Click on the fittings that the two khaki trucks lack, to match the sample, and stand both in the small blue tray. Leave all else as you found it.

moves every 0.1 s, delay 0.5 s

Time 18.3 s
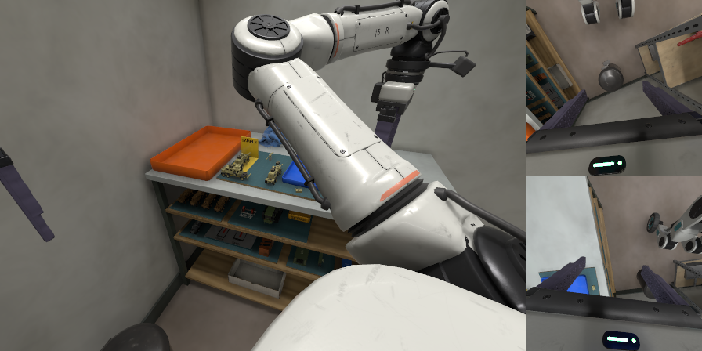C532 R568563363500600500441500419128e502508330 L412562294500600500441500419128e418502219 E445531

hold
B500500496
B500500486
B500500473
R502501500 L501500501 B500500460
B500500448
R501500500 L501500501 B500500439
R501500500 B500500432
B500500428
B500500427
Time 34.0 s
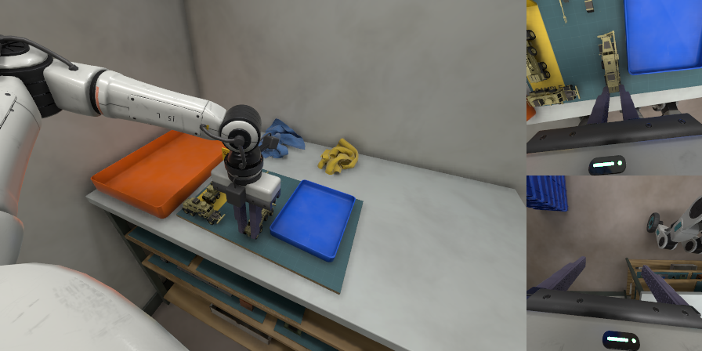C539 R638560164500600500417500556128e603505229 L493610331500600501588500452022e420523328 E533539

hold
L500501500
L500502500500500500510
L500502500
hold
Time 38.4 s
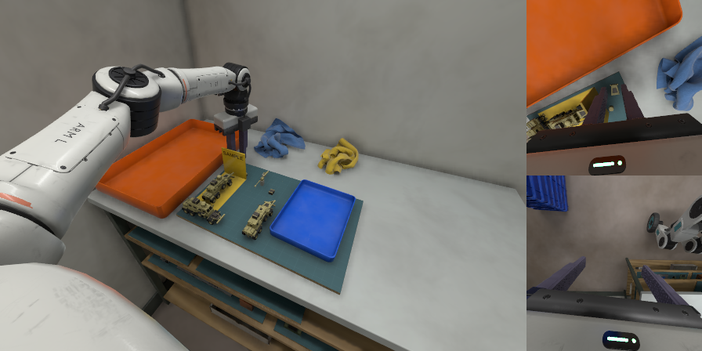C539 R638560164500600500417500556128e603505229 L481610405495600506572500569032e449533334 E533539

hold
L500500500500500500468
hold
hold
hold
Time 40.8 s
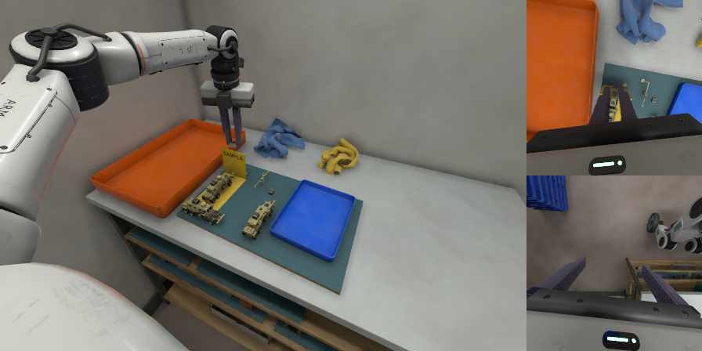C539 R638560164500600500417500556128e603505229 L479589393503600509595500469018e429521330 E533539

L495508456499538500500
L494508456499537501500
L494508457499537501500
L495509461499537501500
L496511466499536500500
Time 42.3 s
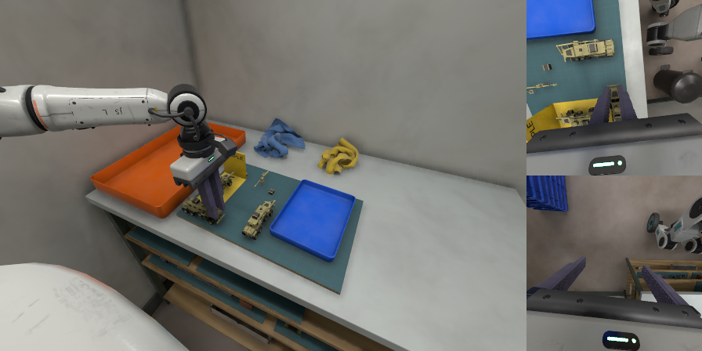C539 R638560164500600500417500556128e603505229 L473607343507600497453501412018e398532317 E533539

L497504502
L498506501
L500507500
L500507500
L500507500
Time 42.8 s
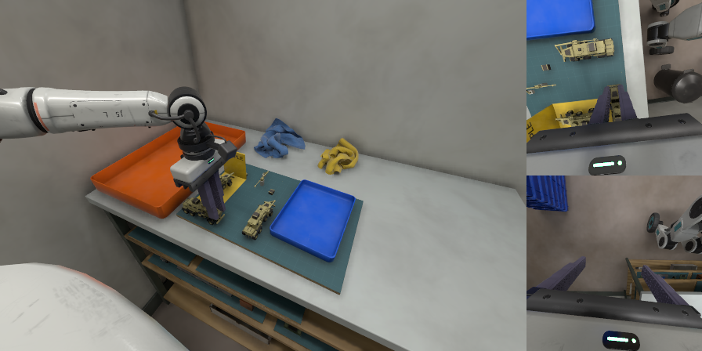C539 R638560164500600500417500556128e603505229 L472607344508600497453501412018e398532317 E533539

L499511500
L499513500
L499513501
L499513501499501500500
hold
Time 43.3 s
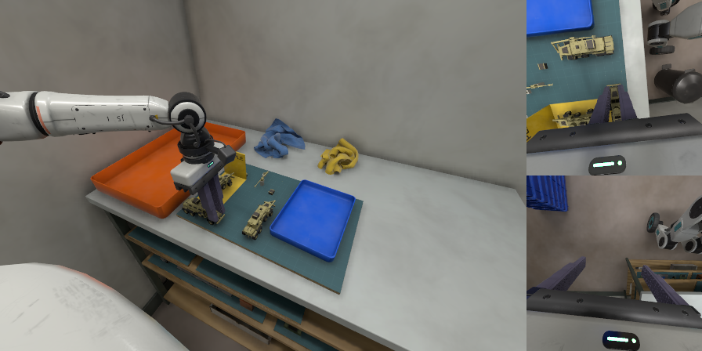C539 R638560164500600500417500556128e603505229 L472610344508600497453501412018e398533318 E533539

hold
L499505500
L499499500
L499498500
hold
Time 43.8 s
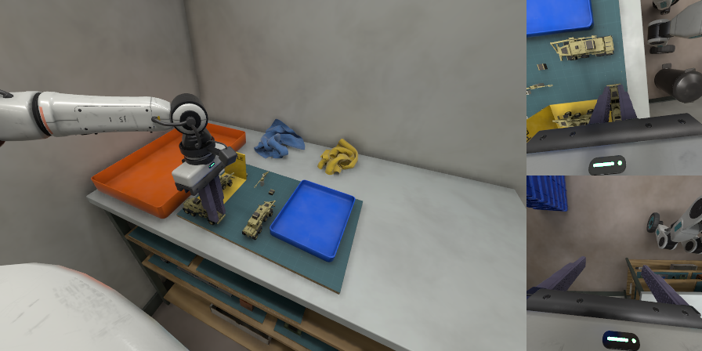C539 R638560164500600500417500556128e603505230 L472610344507600497453501412018e399533318 E533539

hold
hold
hold
L500501500500500500511
hold
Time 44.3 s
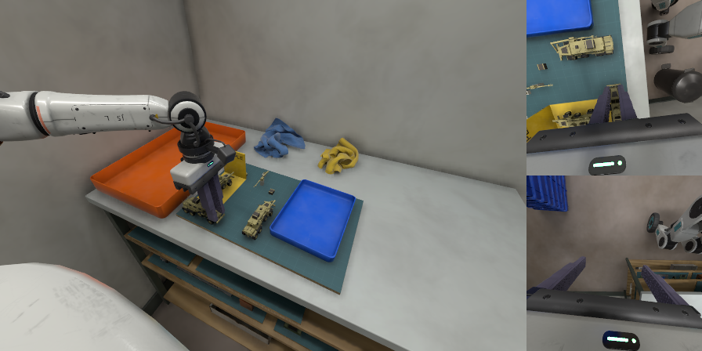C539 R638560164500600500417500556128e603505229 L472609344508600496453500412018e398533317 E533539

hold
hold
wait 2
L500489501
L501478504500498500500
L505475514500488501500
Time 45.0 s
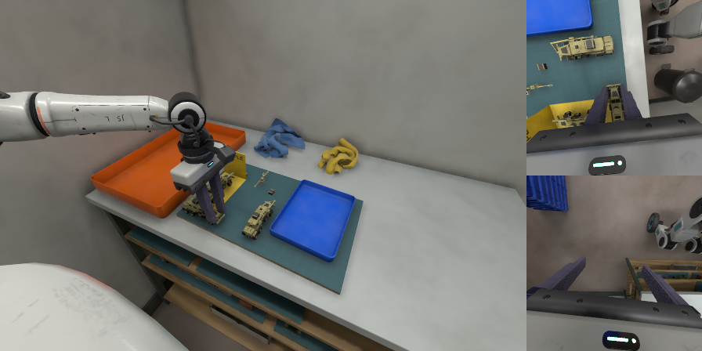C539 R638560164500600500417500556128e603505229 L472609344508600496453500412029e398533317 E533539

L509478525499476502500e515486510
L512482535499467502500e523484514
L513484542500463502497e528483515
L513485543500461502500
L513484544500461502500
L513484544500461502500
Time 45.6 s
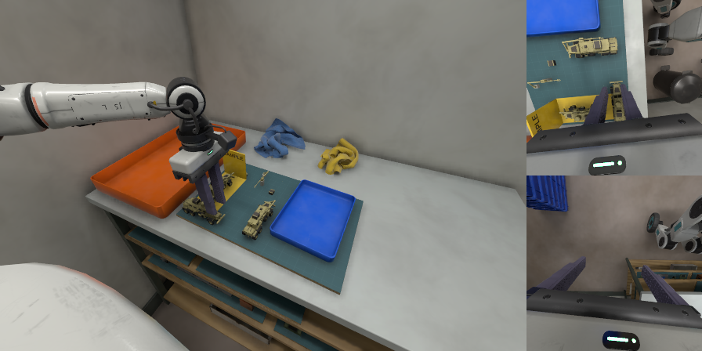C539 R638560164500600500417500556128e603505229 L473601348507600497464500407029e401529320 E533539

L513485543500461502500
L513486542500461502500
L513489541500462502500
L510499533501469502500
L507511524501479502500
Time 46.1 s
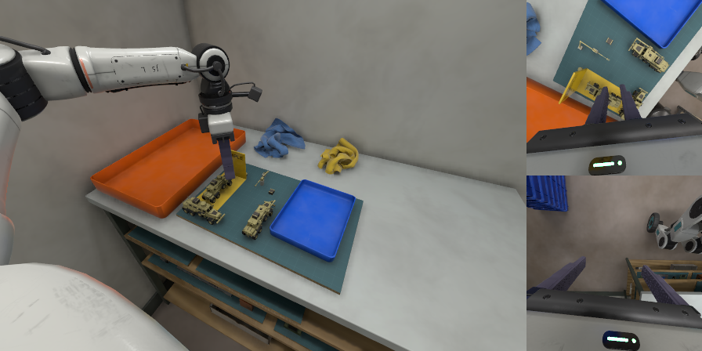C539 R638559164500600500417500556128e603505229 L481591371504600499534498406026e420521328 E533539

L503524514501489501500
L501532506
L499535502e497511502
L500535500e499509502
L500530500e499511502
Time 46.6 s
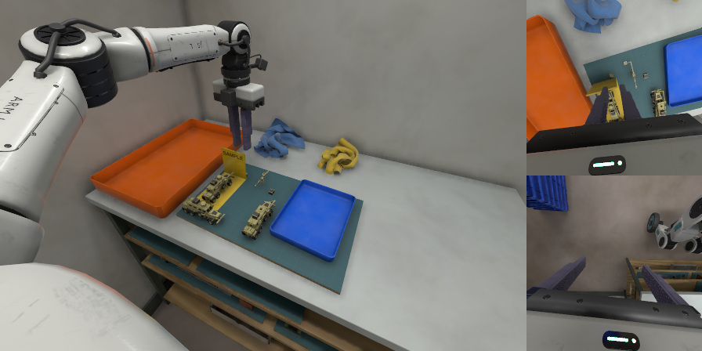C539 R638560164500600500417500556128e603505229 L487587391501600499585499447026e442522332 E533539

L500524500500500500500
L500513500
hold
hold
hold
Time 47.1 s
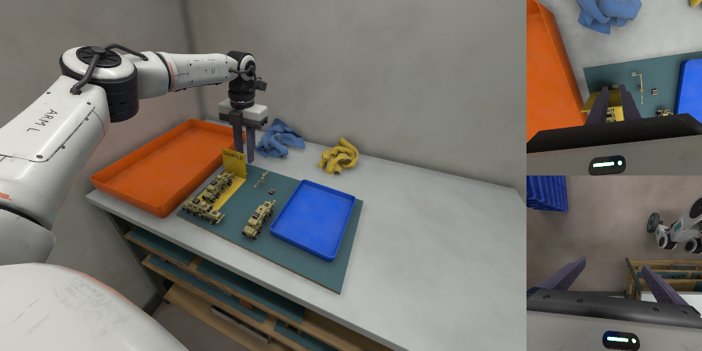C539 R638560164500600500417500556128e603505229 L488605393500600500588500452026e443529334 E533539

hold
L499506499
L498511498500501500500
L498513499
L500511500
L501507500
